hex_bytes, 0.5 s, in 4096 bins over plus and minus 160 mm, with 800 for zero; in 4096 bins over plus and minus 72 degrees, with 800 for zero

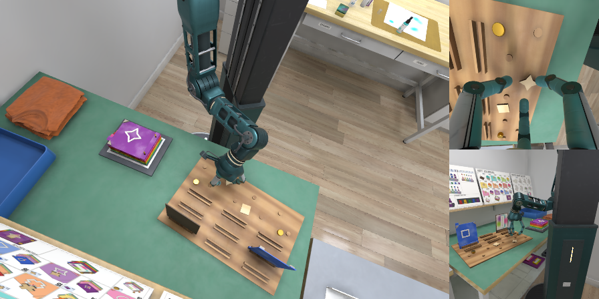R 127 790 276, 5 100 2, 78 -5 62, 48, tips 0 -32 152, 27 16 152, -28 16 153. Base. Camera 863, 14 89 44, 99 -15 0

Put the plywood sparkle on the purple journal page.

76A8B487A84282377EAD5800800800800800800800800800800800800
